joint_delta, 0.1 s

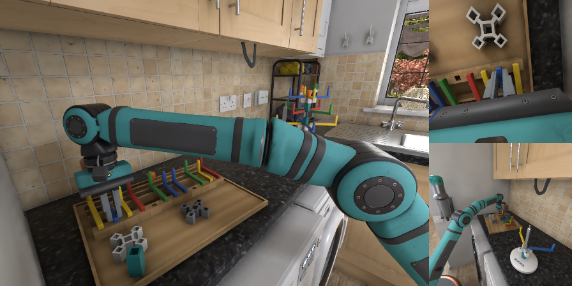R joints -52 37 49 4 99 39, 618 733 47, -10 -3 -99, -23 97 0, 11. Base. Camera 132 698 363, 85 -43 -31, -46 -89 -2

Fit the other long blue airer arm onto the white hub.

R500506468500525502489 B500500500
